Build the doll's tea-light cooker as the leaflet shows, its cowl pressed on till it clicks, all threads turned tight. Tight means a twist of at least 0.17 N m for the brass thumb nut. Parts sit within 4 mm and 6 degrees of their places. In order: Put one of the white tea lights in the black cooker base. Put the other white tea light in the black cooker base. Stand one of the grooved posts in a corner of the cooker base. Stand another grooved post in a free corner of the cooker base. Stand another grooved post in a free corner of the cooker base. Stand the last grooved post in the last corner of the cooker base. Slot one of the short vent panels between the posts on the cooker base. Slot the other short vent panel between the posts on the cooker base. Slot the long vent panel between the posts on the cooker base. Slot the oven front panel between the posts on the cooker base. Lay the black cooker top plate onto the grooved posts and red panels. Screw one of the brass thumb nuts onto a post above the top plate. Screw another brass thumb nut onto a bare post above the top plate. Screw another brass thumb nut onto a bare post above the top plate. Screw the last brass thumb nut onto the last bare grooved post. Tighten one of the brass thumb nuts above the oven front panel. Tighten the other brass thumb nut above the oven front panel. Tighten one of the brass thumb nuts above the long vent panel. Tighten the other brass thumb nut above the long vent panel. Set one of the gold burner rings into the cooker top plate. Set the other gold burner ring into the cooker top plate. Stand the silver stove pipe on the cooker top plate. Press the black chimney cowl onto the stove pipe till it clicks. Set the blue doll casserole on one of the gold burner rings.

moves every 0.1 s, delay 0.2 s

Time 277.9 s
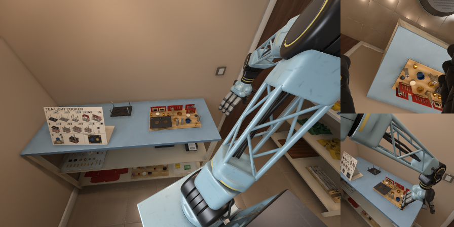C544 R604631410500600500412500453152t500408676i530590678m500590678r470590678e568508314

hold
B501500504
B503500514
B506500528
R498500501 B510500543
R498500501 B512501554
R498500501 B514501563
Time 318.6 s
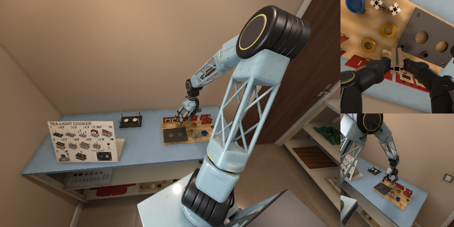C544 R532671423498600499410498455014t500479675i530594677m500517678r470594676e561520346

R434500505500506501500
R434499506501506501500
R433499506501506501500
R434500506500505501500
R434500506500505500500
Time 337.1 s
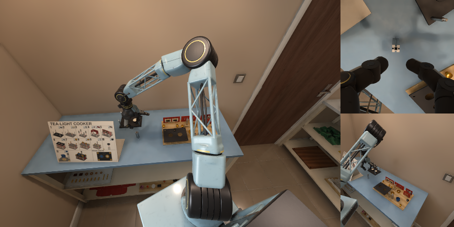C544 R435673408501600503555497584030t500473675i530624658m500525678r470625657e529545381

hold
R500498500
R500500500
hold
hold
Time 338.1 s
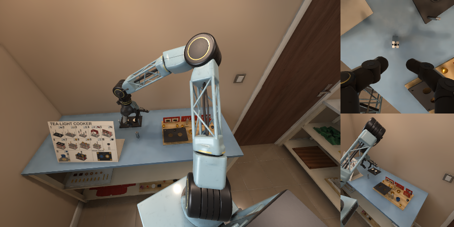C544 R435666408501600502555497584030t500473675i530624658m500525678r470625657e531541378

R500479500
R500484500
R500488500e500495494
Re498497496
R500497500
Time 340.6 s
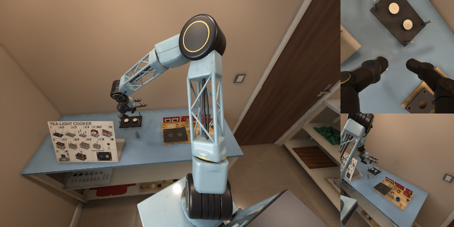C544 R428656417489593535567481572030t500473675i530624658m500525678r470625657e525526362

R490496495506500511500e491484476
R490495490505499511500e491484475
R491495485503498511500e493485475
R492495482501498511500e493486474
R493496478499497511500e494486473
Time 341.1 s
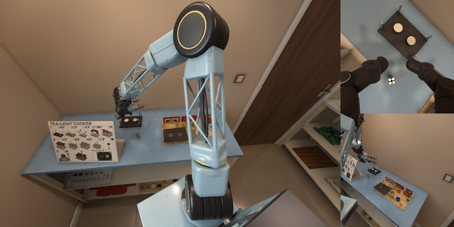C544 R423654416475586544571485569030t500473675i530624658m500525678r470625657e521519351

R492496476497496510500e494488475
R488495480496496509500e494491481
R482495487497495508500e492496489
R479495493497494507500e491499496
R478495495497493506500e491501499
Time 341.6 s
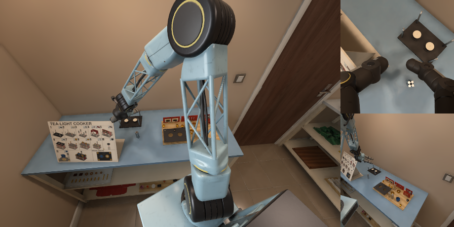C544 R416651405455580540568501574030t500473675i530624658m500525678r470625657e517512339

R479495495497493505500e491501500
R481497493496493503500e491501499
R484498491496494502500e491501500
R486500489495493501500e491501500
R489501489494493500500e490501499
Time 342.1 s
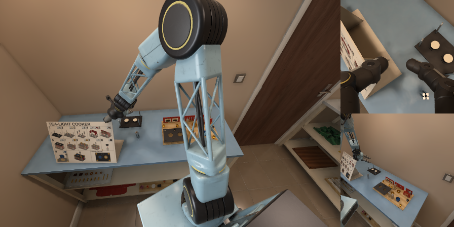C544 R406650402445578531559510580029t500473675i530624658m500525678r470625657e513512337

R493500492494493498500e491501497
R495497495494493497500t500499501e490500496
R499495497494493495500e490500494
R504493499494493493500e490499493
R509493501495494492500e491499492
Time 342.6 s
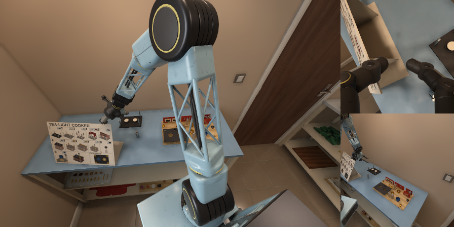C544 R401649397443581516549518585029t500473676i530624658m500525678r470625657e507513336

R513493503495496490500e491499493
R516493505495497489500e491499493
R519493506496498488500
R521492507497498488500
R522491508498499487500
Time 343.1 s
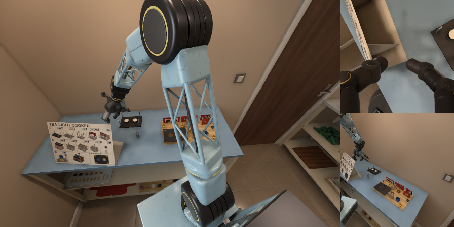C544 R407646397457590502544519588030t500472676i530624658m500525678r470625657e503512332

R523491509499500487500
R524491509499501487500
R523490509500502488500
R522490510500502489500
R520490510501502489500
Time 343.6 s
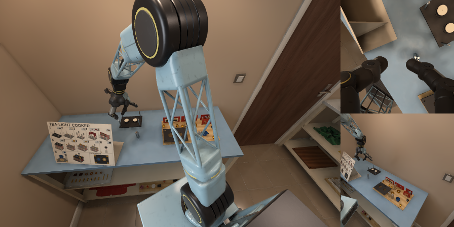C544 R420642402478598499548512587030t500472676i530624658m500525678r470625657e500511329

R519490509501503490500
R517490508501503491500
R515491507501502493500
R512492506501501494500
R509494504501502495500
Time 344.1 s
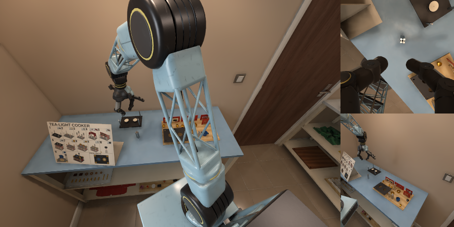C544 R430637406494600501553503585030t500472676i530624658m500525678r470625657e498511327

R507496503501501496500
R504498502500501498500
R502499501
hold
hold
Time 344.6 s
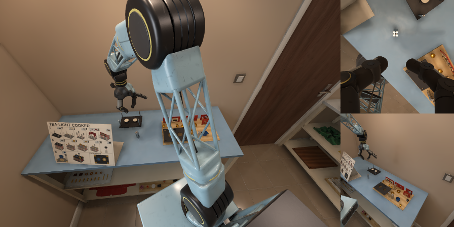C544 R434634408501600502555498584030t500472676i530624658m500525678r470625657e498511326

R500508500
R500517500
R500528500
R500536500
R500544500
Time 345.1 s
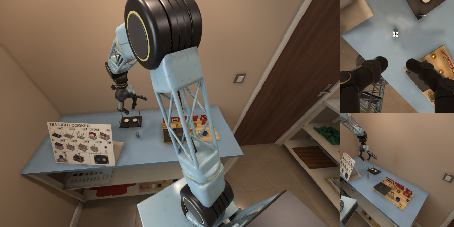C544 R434639408501600502555498584030t500472676i530624658m500525678r470625657e497512327

R500550500
R500552500
R500550500
R500545500
R500539500501500500500
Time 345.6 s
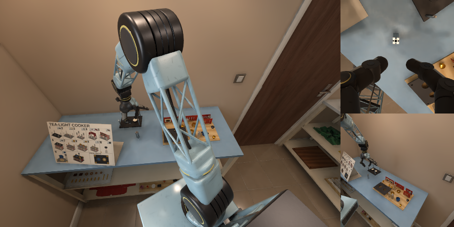C544 R435663408501600501555498584030t500472676i530624658m500525678r470625657e489518336

R500533500
R500527500
R501520500
R501514500
R500507500
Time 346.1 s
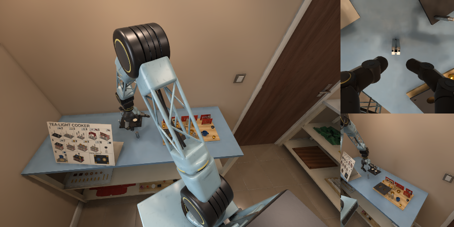C544 R434680408502600502555497584030t500472676i530624658m500525678r470625657e482526344

hold
hold
hold
R501507499
R501515498
R500522499
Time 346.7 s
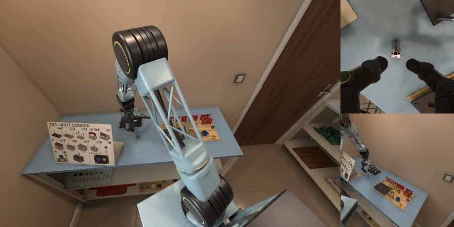C544 R434684408501600502555497584030t500472676i530624658m500525678r470625657e480528345

R500525500500499500500
R500524500
R500520499
R500514499
R500510500
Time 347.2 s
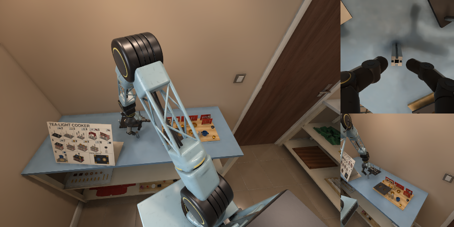C544 R435693408502600502554497584030t500472676i530624658m500525678r470625657e477533350

R500505501
R500502500
hold
hold
Rt500503500m500498500
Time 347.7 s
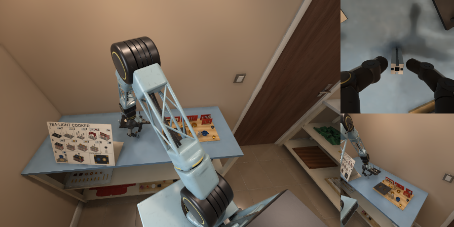C544 R434699408501600502554497584030t500472676i530624658m500525678r470625657e475536352

Rt500506500m500494500
Rt500506500
Rt500506500m500495500
Rt500506500m500495500
Rt500503499m500497499
Rt500506497i500499501m500491496r500496504
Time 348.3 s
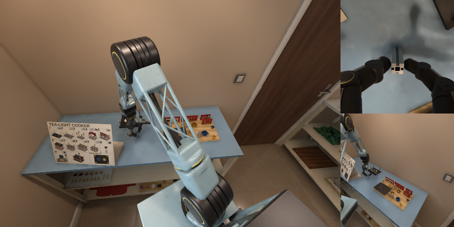C544 R434699408501600502554497584019t500478676i530624658m500520678r470625657e475535352

Rt500509496i500495504m500484494r500493506
Rt500511496i500491507m500482493r500493506
Rt500511496i500492506r500492506
R501498500i500492506r500492506
R500492500i500492505r500492506
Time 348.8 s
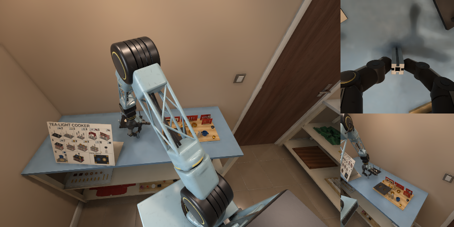C544 R434699408501600502554497584014t500480676i530618662m500518678r470619662e475535352

R500483501i500492505r500492505
R498473501500499500500i500492505r500492505
R496465503500497500500i500492505r500492505
R489459507500493500500i500492505r500492504
R482457511500488500500
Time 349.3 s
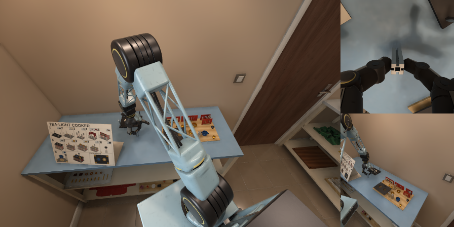C544 R434695408501600502554497584014t500480676i530607670m500518678r470608670e477532349

R473462517500484500500
R466470522499482500500i500499500r500495502
R461481526499482500500
R459490527500482500500
R458496527501482500500i500498501
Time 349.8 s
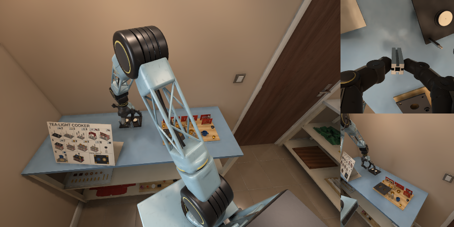C544 R423673415501600503534497594014t500480676i530598675m500518678r470598675e480528347

R458499527500482500500
R462501525500485500500
R467501522500488501500
R473501517501491501500
R479503514501493501500
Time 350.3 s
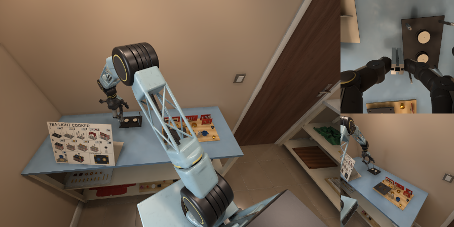C544 R402671429501600502503498600014t500480676i530596676m500518678r470595676e472541357

R487506508501496501500
R494507504501498501500
R498505501
R499502501
hold
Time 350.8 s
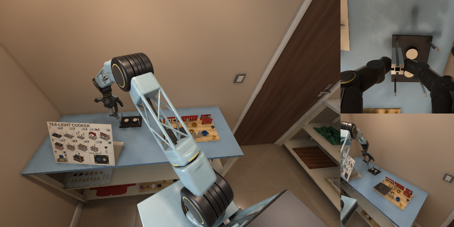C544 R393673435500600503492497600014t500480676i530596676m500518678r470595676e467550361

hold
hold
hold
hold
R501501500
R502502500501499500500
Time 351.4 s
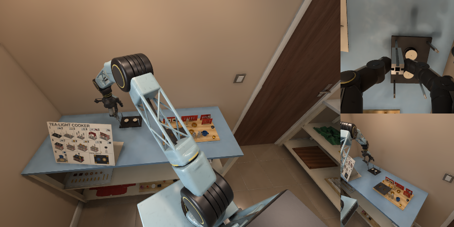C544 R392674435499600503492497600014t500480676i530596676m500518678r470595676e467550362

R501504501e503501503
R500504500e502502504
R501505501e500503503
R500505499
R499505499
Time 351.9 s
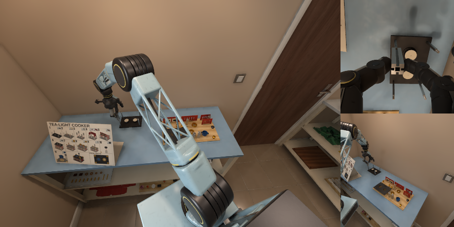C544 R393675435499600504491496600014t500480676i530596676m500518678r470595676e468550363

R500506500
R500506500
R500506500
R500505500
R501504500
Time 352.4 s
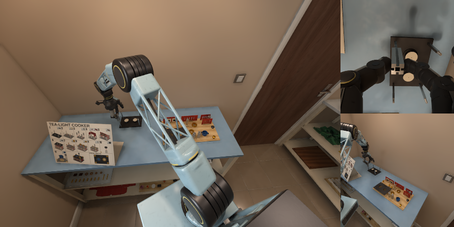C544 R393678435499600504491496599014t500480676i530596676m500518678r470595676e467551363

hold
hold
hold
R500505500
R500511500
R500518500
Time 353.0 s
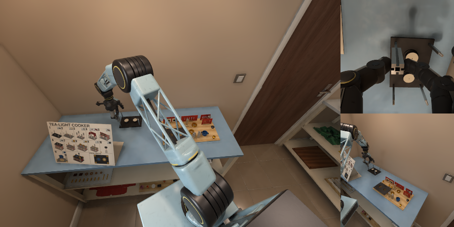C544 R393680435499600504491496599014t500480676i530596676m500518678r470595676e467552364

R500520500
R500522500
R500522500
R500520500
R501516500
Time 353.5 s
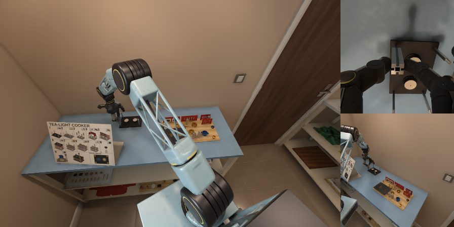C544 R393687435499600504491496599014t500480676i530596676m500518678r470595676e464556366

R501511500
R500507500
hold
hold
hold
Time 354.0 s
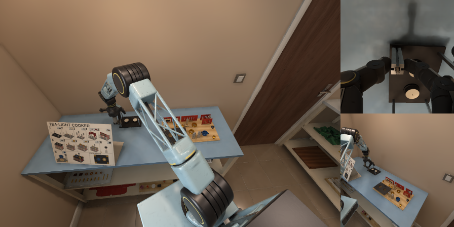C544 R393696435499600504491496599014t500480676i530596676m500518678r470595676e463560367

Rt500506498m500491497
Rt500499500m500499500
Rm500501500
R501499500t500499500
R501494500m500501500
R500487500t500499500
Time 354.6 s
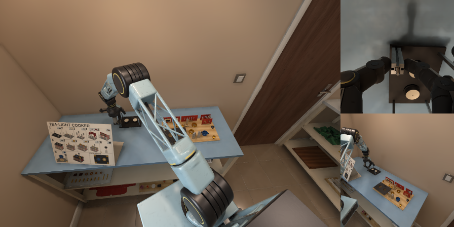C544 R393696435499600504491496599017t500479676i530596676m500519678r470595676e463560367

R500478500t500495500i500502499m500504500r500502499
R500473500t500493500i500515492m500506500r500515492
R500475500t500495500i500520487r500517491
R500480500i500519487m500502500r500516490
R500489500i500512491r500515489
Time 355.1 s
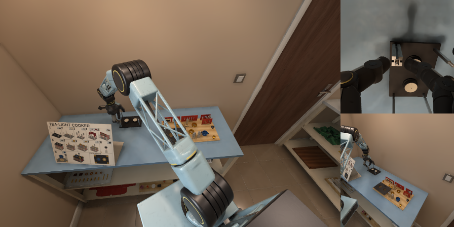C544 R393690435499600504491496599023t500476676i530597676m500522678r470596675e464556365

Ri500510493r500513490
Ri500506495
hold
R502500500i500501499r500502498
R509500499i500503497
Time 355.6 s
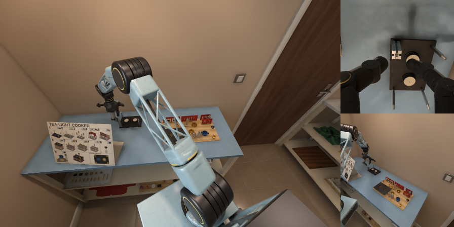C544 R393683435499600504491496599030t500472676i530623659m500525678r470622659e465554364

R518500497500501500500
R530499495
R539500493500501500500i500504496
R549500492499502500500
R557500490499502500500
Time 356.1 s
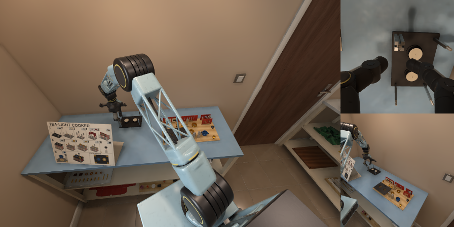C544 R399683434499600504492496600030t500472676i530622660m500525678r470624657e469550363

R563499489500502500500
R566500488500503499500e535474494
R566500488499503499500e535477495
R566501489499503500500
R567500489499503500500
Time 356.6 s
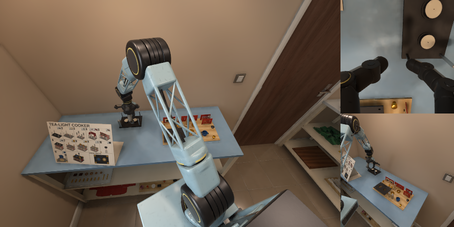C544 R429683429499600504495495600030t500472676i530622659m500525678r470625657e485536360

R567500489499503499500
R566500489499503499500
R566500488499503499500
R566500488499504499500
R566500488499504500500
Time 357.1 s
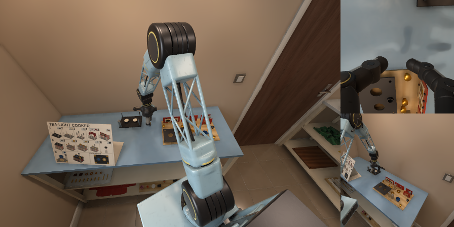C544 R463684423499600504500496600030t500472676i530622659m500525678r470625657e502526356

R566500489499503500500
R567500489499503499500
R566500489500503499500
R566500489500503499500
R566500489500503500500
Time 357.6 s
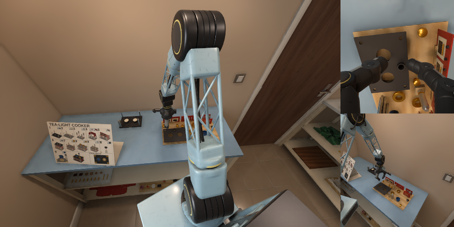C544 R498684417500600503506497600030t500472676i530622659m500525678r470625657e519519352

R565500488499503500500
R561501489499503499500e532497494
R556500490e529498494
R550500491500502499500
R543500492
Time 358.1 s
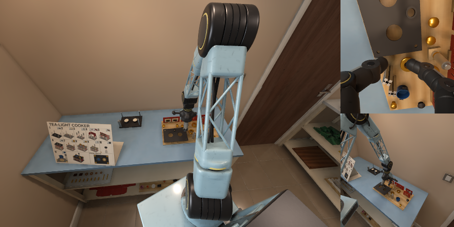C544 R529684412500600503511497599030t500472676i530622659m500525678r470625657e536516348

R535500494
R529500496499501500500
R522500497
R515500498
R507500498
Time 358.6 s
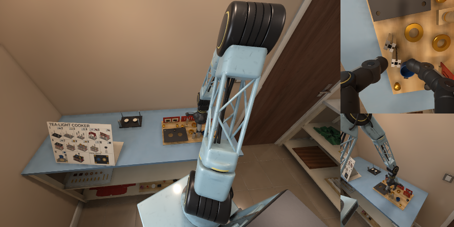C544 R552684408500600503513497599030t500472676i530622659m500525678r470625657e547516345

hold
hold
hold
R500506501500501500500
R500512501500502500500
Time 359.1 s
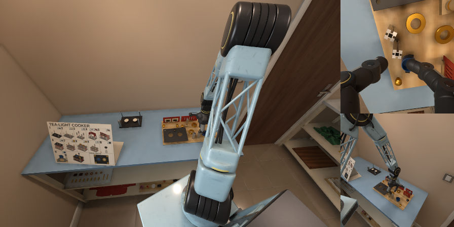C544 R557684407500600502514498599030t500472676i530622659m500525678r470625657e549516345

R500519500500503500500
R500522500500504499500
R500521500501504499500
R499518500
R500513499500502500500
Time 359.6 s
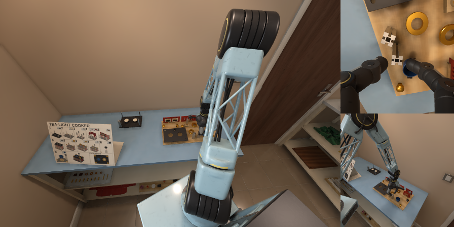C544 R557692407501600502519498598030t500472676i530622659m500525678r470625657e549519351

R500509500
hold
R500501500
hold
hold
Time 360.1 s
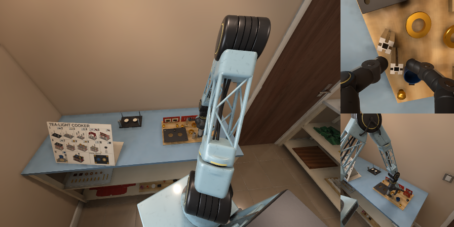C544 R557697407501600502521498598030t500472676i530622659m500525678r470625657e549523356

Rt500502500i500503497m500498500
Rt500506500m500494500
hold
Rt500505500i500503497m500494500
Rt500505500m500494500
Rt500505500
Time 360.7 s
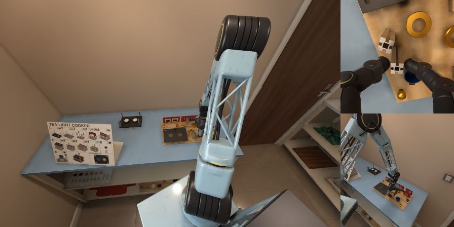C544 R557697407501600502521498598022t500476676i530621660m500521678r470625657e549523356

Rt500504498i500503497m500494497r500498502
Rt500508496i500499500m500487494r500495505
Rt500511495i500495504m500482492r500493506
Ri500494505r500492506
R500498500t500511496i500495504r500492506
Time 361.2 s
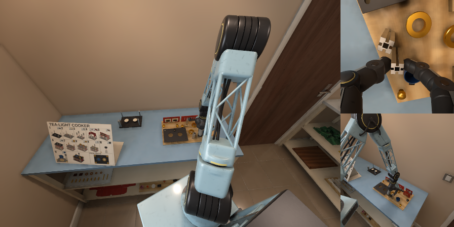C544 R557697407501600502521498598015t500479676i530617663m500518678r470622659e549523356

R500491500i500496503r500492506
R500482500r500492505
R499470499i500497502r500492505
R497462500r500492505
R487457503500499500500r500492505
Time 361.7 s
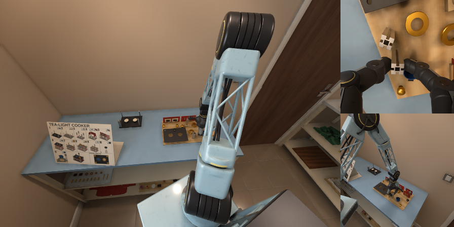C544 R557694407501600502521498598014t500480675i530610669m500517678r470610668e549521353

R474458507500498500500r500492504
R460467511500497500500
R451479513500497500500i500499501r500496502
R447489514499497500500r500496501
R445495514499496501500
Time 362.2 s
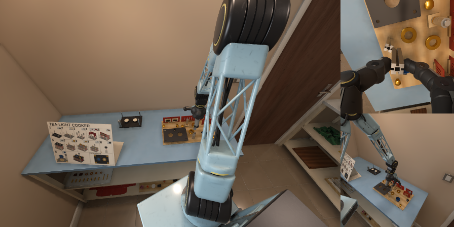C544 R545673410501600503518497598014t500480675i530608670m500517678r470598675e541512338

R445498514500496501500
R445499514500496501500
R444500514500496500500
R444500515500496500500
R445500514501496501500e482508513
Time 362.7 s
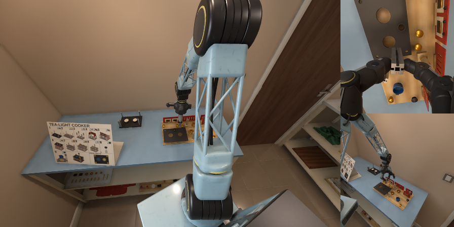C544 R519671417501600502512498599014t500480675i530606672m500517678r470594676e530513341

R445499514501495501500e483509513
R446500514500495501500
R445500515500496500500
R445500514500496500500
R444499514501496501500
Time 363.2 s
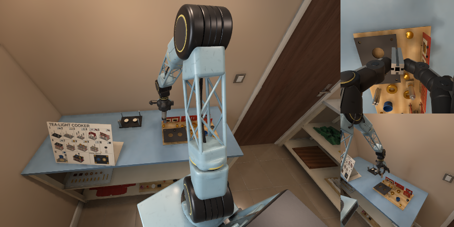C544 R487671425500600502504498600014t500480675i530606672m500517678r470594676e519517348

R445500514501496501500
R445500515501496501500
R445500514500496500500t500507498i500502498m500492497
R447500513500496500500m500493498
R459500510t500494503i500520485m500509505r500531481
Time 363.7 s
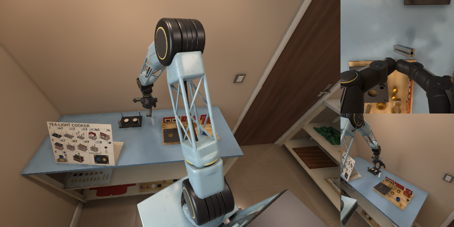C544 R458671432500600502496498600000t500487673i530606672m500506673r470594676e506524355

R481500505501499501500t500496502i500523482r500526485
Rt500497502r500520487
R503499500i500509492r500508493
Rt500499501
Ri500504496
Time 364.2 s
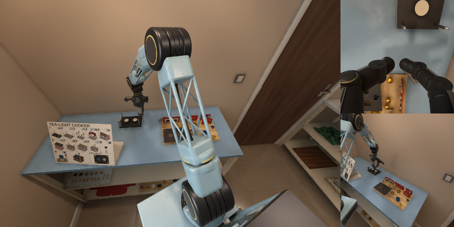C544 R445671436500600502493498600007t500484675i530621661m500514678r470620661e498530360

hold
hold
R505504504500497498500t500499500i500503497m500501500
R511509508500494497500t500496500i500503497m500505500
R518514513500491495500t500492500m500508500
